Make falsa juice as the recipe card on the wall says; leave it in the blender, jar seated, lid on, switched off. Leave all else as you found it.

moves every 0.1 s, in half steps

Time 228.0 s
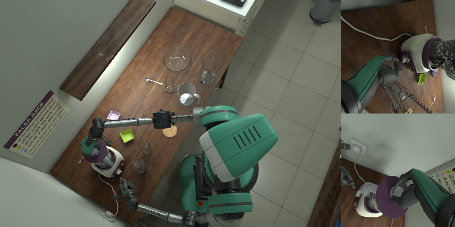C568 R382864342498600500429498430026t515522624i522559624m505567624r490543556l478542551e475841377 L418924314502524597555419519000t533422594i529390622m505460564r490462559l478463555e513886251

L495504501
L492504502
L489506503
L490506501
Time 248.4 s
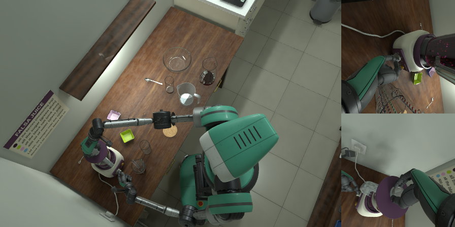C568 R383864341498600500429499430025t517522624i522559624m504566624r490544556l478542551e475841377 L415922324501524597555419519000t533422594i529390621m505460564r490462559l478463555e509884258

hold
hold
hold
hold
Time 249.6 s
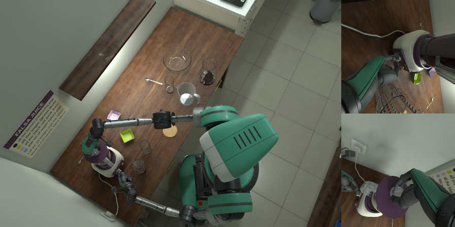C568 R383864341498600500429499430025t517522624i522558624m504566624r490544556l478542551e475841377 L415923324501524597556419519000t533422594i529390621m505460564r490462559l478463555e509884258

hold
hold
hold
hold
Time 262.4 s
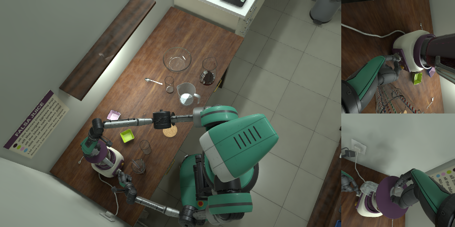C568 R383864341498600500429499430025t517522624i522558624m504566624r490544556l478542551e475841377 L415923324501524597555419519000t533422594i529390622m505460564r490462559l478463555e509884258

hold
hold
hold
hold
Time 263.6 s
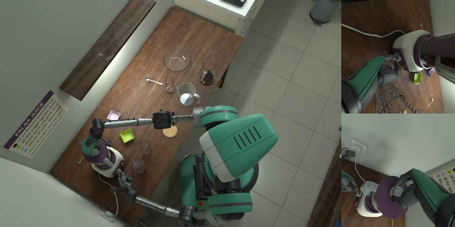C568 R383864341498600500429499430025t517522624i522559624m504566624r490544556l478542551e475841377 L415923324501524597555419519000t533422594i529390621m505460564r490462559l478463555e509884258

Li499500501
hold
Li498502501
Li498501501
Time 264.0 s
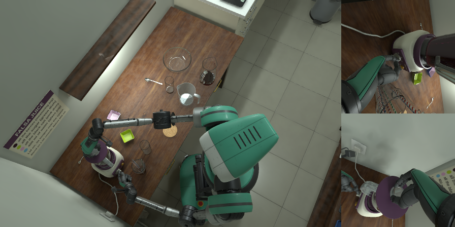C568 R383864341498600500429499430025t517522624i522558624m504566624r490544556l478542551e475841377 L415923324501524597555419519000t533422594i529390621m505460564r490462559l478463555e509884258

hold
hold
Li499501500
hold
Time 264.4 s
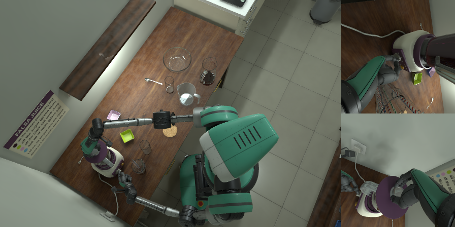C568 R383864341498600500429499430025t517522624i522558624m504566624r490544556l478542551e475841377 L415923324501524597555419519000t533422594i529391622m505460564r490462559l478463555e509884258

hold
Li499500500
hold
hold
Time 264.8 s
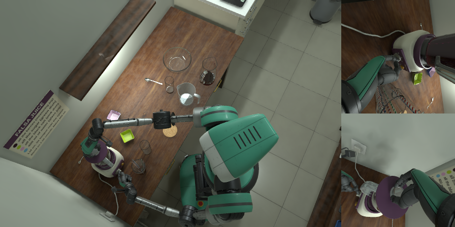C568 R383864341498600500429499430025t517522624i522559624m504566624r490544556l478542551e475841377 L415923324501524597555419519000t533422594i529390622m505460564r490462559l478463555e509884258

hold
hold
hold
Li498500499
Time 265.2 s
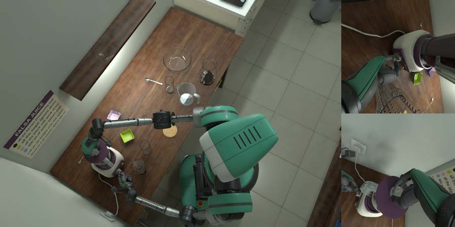C568 R383864341498600500429499430025t517522624i522559624m504566624r490544556l478542551e475841377 L415923324501524597555419519000t533422594i529390622m505460564r490462559l478463555e509884258

hold
hold
Li498502501
hold
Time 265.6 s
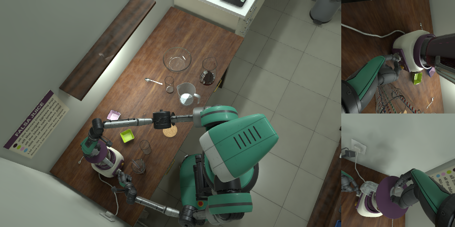C568 R383864341498600500429499430025t517522624i522559624m504566624r490544556l478542551e475841377 L415923324501524597555419519000t533422594i529390621m505460564r490462559l478463555e509884258

hold
Li499501501
hold
hold
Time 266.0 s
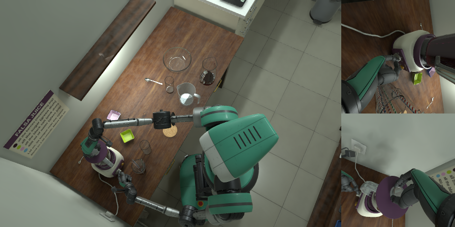C568 R383864341498600500429499430025t517522624i522559624m504566624r490544556l478542551e475841377 L415923324501524597555419519000t533422594i529391621m505460564r490462559l478463555e509884258

Li499500500
hold
hold
hold
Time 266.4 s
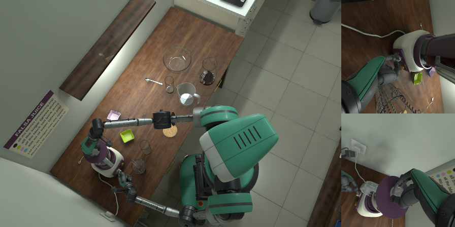C568 R383864341498600500429499430025t517522624i522559624m504566624r490544556l478542551e475841377 L415923324501524597555419519000t533422594i529390621m505460564r490462559l478463555e509884258

hold
hold
hold
hold
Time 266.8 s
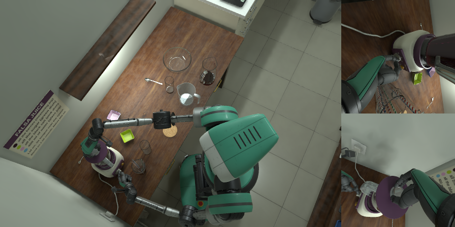C568 R383864341498600500429499430025t517522624i522559624m504566624r490544556l478542551e475841377 L415923324501524597555419519000t533422594i529390621m505460564r490462559l478463555e509884258

hold
hold
hold
hold
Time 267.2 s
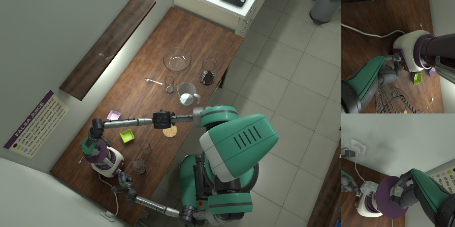C568 R383864341498600500429499430025t517522624i522559624m504566624r490544556l478542551e475841377 L415923324501524597555419519000t533422594i529390621m505460564r490462559l478463555e509884258

L490504497
L485504489i499499500
L484508484i499499500
L484512484i501500500
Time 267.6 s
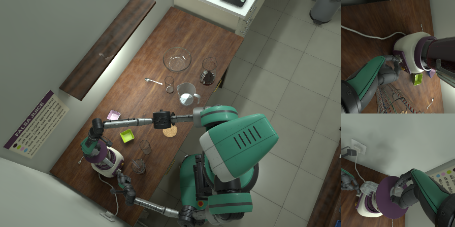C568 R383864341498600500429499430025t517522624i522559624m504566624r490544556l478542551e475841377 L413923322502524597555419519000t533422594i528390621m505460564r490462559l478463555e508884258

L486516488
L487518490
L490520494
L490518497
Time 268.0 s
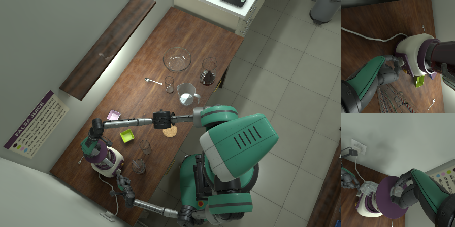C568 R383864341498600500429499430025t517522624i522559624m504566624r490544556l478542551e475841377 L412926320502523597555419519000t533422594i529390621m505460564r490462559l478463555e507883258

L493518500
L495516501
L496516502
L497518505
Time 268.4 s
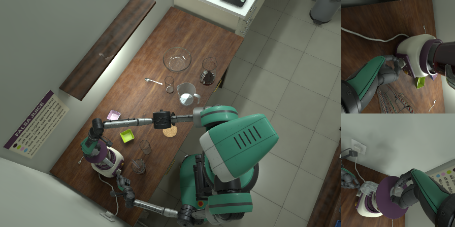C568 R383864341498600500429499430025t517522624i522558624m504566624r490544556l478542551e475841377 L412928320501524597556419519000t533422594i530392622m505460564r490462559l478463555e507883259

L498518508i498498499
L499518509
L499516509i498498499
L500516512i498498500
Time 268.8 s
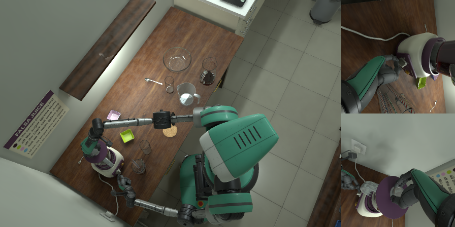C568 R383864341498600500429499430025t517522624i522558624m504566624r490544556l478542551e475841377 L413930321501524597556419519000t533422594i530390621m505460564r490462559l478463555e507883259

L500512512i498499500
L500510512i498500500
L500508512i499501500
L502506513
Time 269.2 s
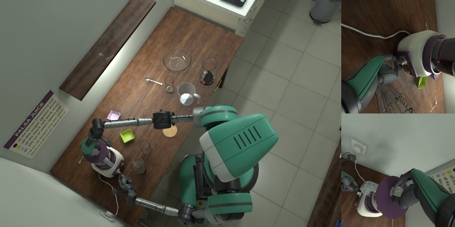C568 R383864341498600500429499430025t517522624i522558624m504566624r490544556l478542551e475841377 L414931322501524597555419519000t533422594i529387620m505460564r490462559l478463555e508883260

L502506513i499503501
L501504514
L500504512
L498504508i498504502
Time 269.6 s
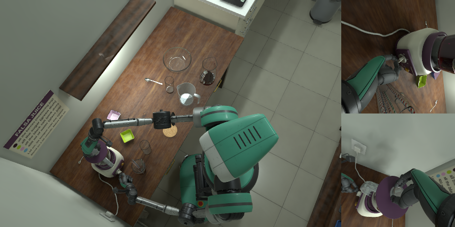C568 R383864341498600500429499430025t517522624i522558624m504566624r490544556l478542551e475841377 L415931324501524597555419519000t533422594i529387620m505460564r490462559l478463555e509884261

hold
Li499505502
Li499505502
Li500502501
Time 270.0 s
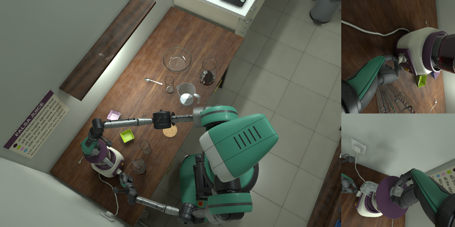C568 R383864341498600500429499430025t517522624i522558624m504566624r490544556l478542551e475841377 L415931325502524597555419519000t533422594i528390621m505460564r490462559l478463555e509884261

Li501502501
hold
hold
hold
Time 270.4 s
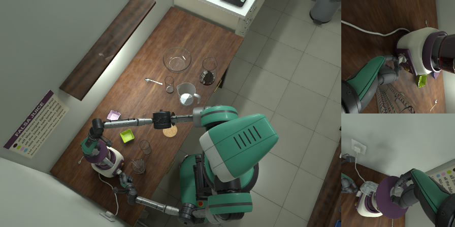C568 R383864341498600500429499430025t517522624i522558624m504566624r490544556l478542551e475841377 L415931325502524597555419519000t533422594i528390622m505460564r490462559l478463555e508884261

hold
hold
Li501502501
hold
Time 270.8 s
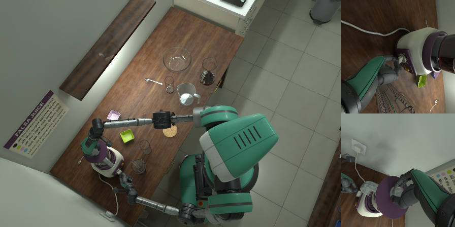C568 R383864341498600500429499430025t517522624i522558624m504566624r490544556l478542551e475841377 L415931324502524597555419519000t533422594i528390622m505460564r490462559l478463555e508884261

Li501502500
R493536508t501522494i499491497m501490497 L498504496i501501500
R493532508t500502500i500499500m500499500 L503506488
R493528508t500499500i500501500m500501500 L506504473
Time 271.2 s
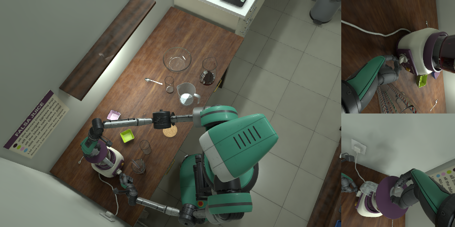C568 R382864341498600500429499430027t517521624i523559624m505567624r490544556l478542551e475841377 L416931323502524597555419519000t533422594i529391622m505460564r490462559l478463555e509885260

R493526508t500499500i500502500m499501500 L508498466
R493524508t500498500i500503500m500502500 L508488458498500503500i500499500e519506460
R495522509t500498500i499504500m500503500 L508476458495500509500e523506448
R496514507t499493501i500515501m500510501r500499502l500499501 L510460455489498515500e531506442
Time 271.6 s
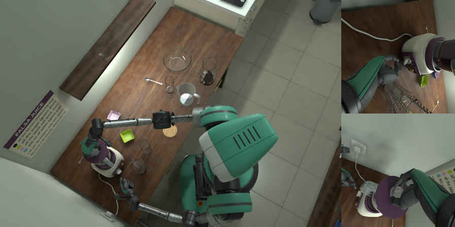C568 R382864341499600500429499430031t518518624i522560623m504568623r490543556l478542551e475840377 L418928314500526596558422521000t533422594i529390622m505460564r490462559l478463555e513886252

R494496506t498488500i500525501m501518501r500498506l501498505 L512442451485498522500i499500500
R494474506t498485500i500534500m502527501r500498504l500499504 L511424449484498528500
R497452501i501523500m502518500r500498506l501498505 L513414450483498529500
R505432503502504504500t499496500i501507500m501505500r500499505l501499504 L516406452482498531500
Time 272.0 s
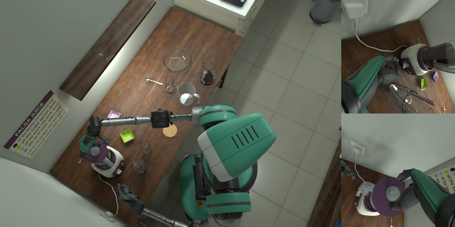C568 R381858342500600500428500430075t515504624i523594624m506593625r490541562l478539556e475837377 L419912304492538592571438532000t533422594i529390622m505460564r490462559l478463555e521887239

R520418509504512514500i501497501r500499505l501499503 L518404457483498529500
R539420525502520520500m500497501r500500502 L517404463483498529500
R559442541502522520500r500500501l500500501e522568575 L514406471484498528500
R576462553502522520500m500499500l500500501e530568589 L512410475484498528500
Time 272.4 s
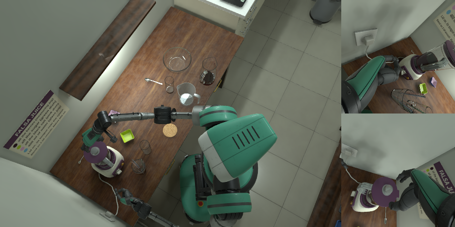C568 R390843348486599504420491440071t515504624i524590625m506590626r490540566l479539559e477844385 L422893296481546587582458540000t533422594i529390622m505460564r490462559l478463555e526885230

R589480558505520519500e539568589 L511416481485498526500
R595490559503518518500e547564583 L509424484487498523500
R597496560503518515500e554558575 L509442489490498517500
R594500561503518515500 L504460493492500514500
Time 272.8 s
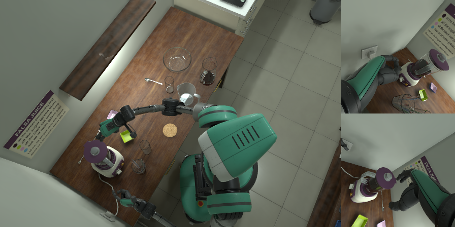C568 R409841360473596509415481451070t515504624i524589625m506589625r490540566l478539559e486857402 L423879293473550582586475544000t533422594i529390622m505460564r490462559l478463555e527882226

R589504558504516514500 L502480497
R577504551502514513500
R560504539502512508500
R543502529503510506500
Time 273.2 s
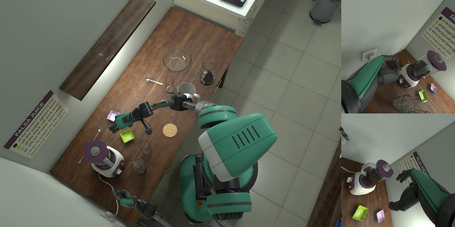C568 R424841369466593514413474459070t515504624i524589625m506589625r490540566l478539559e498865414 L424877292472551582587477544000t533422594i529390622m505460564r490462559l478463555e527882225

R522502515 L500502500
R507500504
R500500500
hold
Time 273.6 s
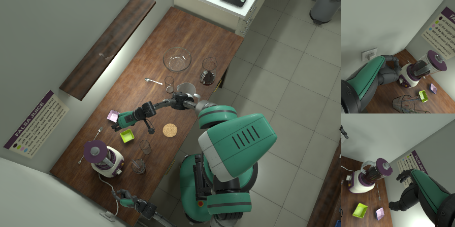C568 R425841370465592515412473460070t515504624i524589625m506589625r490540566l478539559e500866415 L423877292472551582587477544000t533422594i529390622m505460564r490462559l478463555e527882225

hold
hold
L503498499
L504496500
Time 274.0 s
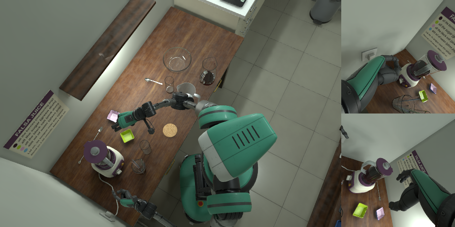C568 R425841370465593515412473460070t515504624i524589625m506589625r490540566l478539559e500866415 L424877292472551582587477544000t533422594i529390622m505460564r490462559l478463555e527882225

L504496500
hold
hold
hold
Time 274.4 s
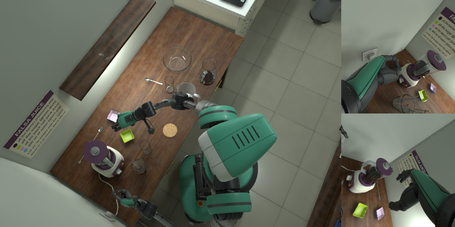C568 R425841370465593515412473460070t515504624i524589625m506589625r490540566l478539559e500866415 L424877292472551582587477544000t533422594i529390622m505460564r490462559l478463555e527882225

hold
hold
hold
hold
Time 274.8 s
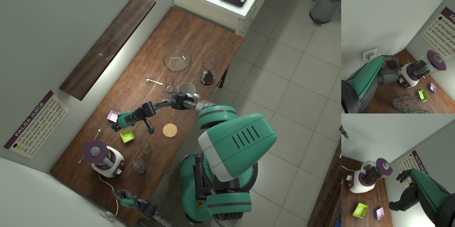C568 R425841370465593515412473460070t515504624i524589625m506589625r490540566l478539559e500866415 L424877292472551582587477544000t533422594i529390622m505460564r490462559l478463555e527882225

hold
hold
hold
hold
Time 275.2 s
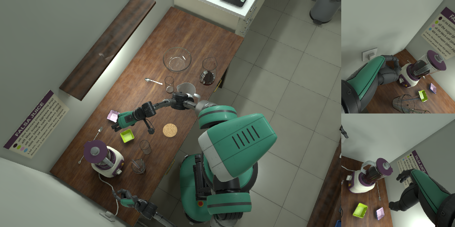C568 R425841370465593515412473460070t515504624i524589625m506589625r490540566l478539559e500866415 L424877292472551582587477544000t533422594i529390622m505460564r490462559l478463555e527882225

hold
hold
hold
hold
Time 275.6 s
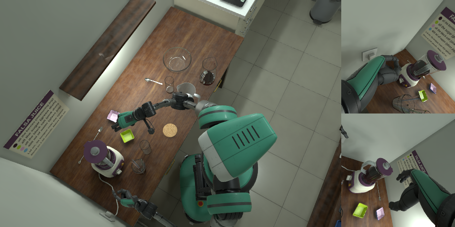C568 R425841370465593515412473460070t515504624i524589625m506589625r490540566l478539559e500866415 L424877292472551582587477544000t533422594i529390622m505460564r490462559l478463555e527882225

done
